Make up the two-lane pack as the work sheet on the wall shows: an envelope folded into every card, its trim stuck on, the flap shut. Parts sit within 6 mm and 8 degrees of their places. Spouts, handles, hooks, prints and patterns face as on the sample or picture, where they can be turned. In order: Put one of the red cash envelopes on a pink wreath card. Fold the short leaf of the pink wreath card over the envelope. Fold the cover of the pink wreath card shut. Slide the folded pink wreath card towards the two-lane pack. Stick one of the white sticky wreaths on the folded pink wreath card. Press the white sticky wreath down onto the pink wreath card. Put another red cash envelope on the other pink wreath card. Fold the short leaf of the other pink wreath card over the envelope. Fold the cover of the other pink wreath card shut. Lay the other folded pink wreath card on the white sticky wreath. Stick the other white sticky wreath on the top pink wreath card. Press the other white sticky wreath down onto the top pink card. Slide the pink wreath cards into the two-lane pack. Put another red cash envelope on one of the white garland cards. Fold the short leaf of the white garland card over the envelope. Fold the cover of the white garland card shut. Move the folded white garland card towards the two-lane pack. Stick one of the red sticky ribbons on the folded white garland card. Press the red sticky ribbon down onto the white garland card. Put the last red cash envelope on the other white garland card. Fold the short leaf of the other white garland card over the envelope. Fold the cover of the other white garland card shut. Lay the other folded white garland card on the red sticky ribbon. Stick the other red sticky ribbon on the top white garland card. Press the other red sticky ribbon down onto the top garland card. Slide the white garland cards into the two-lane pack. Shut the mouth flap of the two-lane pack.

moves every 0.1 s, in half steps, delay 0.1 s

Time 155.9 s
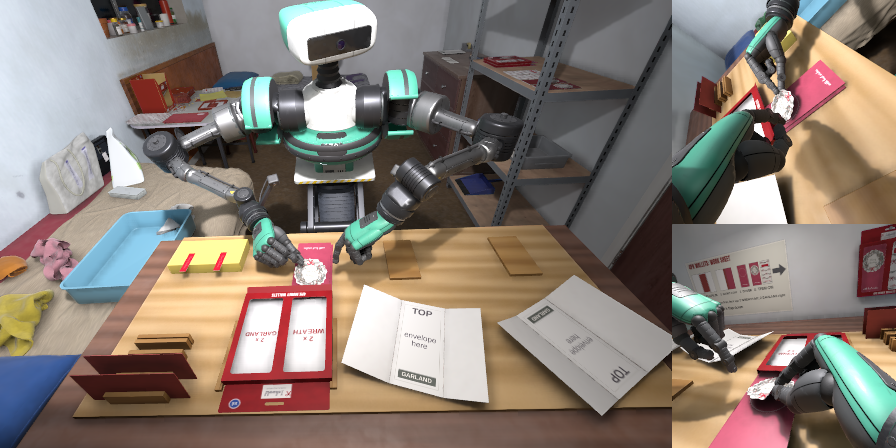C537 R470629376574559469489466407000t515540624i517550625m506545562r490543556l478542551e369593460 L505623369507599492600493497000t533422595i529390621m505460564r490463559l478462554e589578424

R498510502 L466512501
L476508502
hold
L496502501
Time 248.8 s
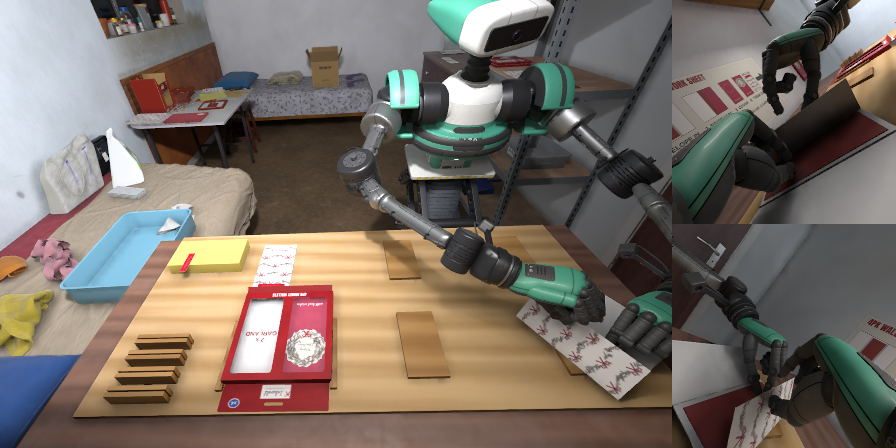C537 R595618327555578471569437465015t515526624i516568625m507544574r490540566l479539559e509595418 L606629320444577470570563533000t515462624i516444626m506456574r490460566l478461560e677604419

hold
R500500500
hold
R498502500t500504500i500495500 L500502500
R496504501 L500492500
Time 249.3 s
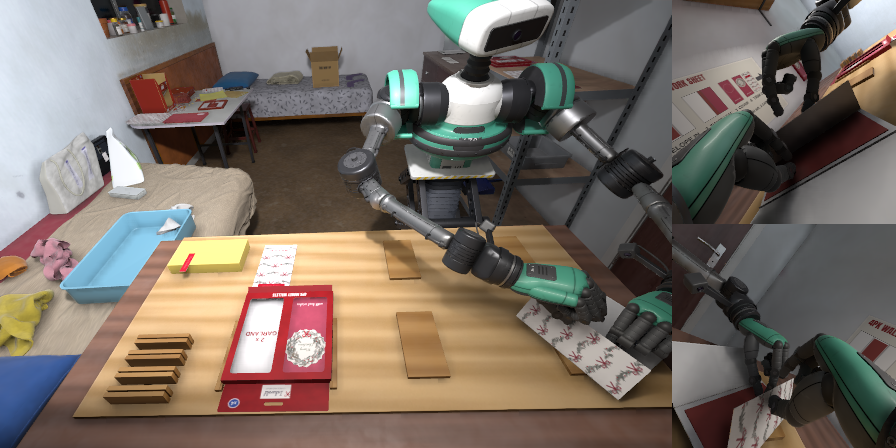C537 R596618327556578471569437465015t515526624i516568625m507544574r490540566l479539559e509595419 L606629320444577470570563533000t515462624i516444626m506456574r490460566l478461560e677604419

R496506503i500495500 L504484501
R499506504t500503500i500495500 L511480506
R503512508t500503500i500495500 L523476517502500498500t500499500
R510522511i501495500 L540468532503500495500t500494499e558478523
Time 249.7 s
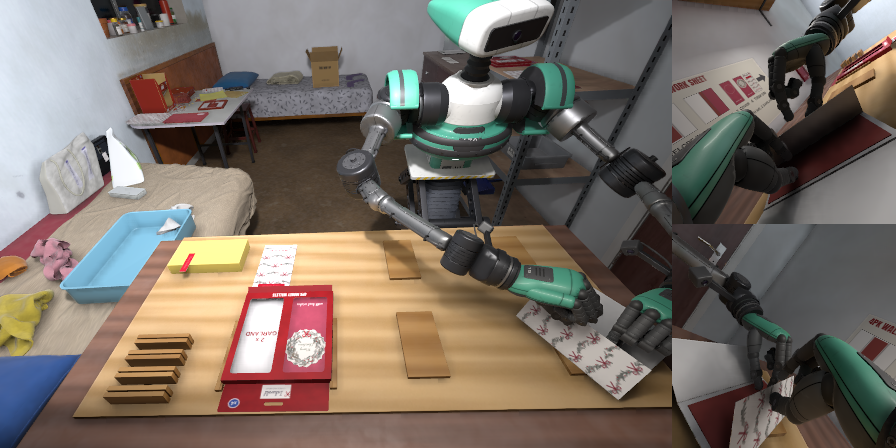C537 R595620327556578471569437464007t515530624i516562626m507544574r490540566l479539559e508596419 L607626320445578470570563533004t515469626i516444626m506456574r490460566l478461560e681603420

R513534508t500503500i501495500 L557464550505500493500
R514542500t499503500i500497500 L569470566506500489500
R507538483t500503501 L575486573506500487500t500498499
R498530464t500503501 L575500573506502489500
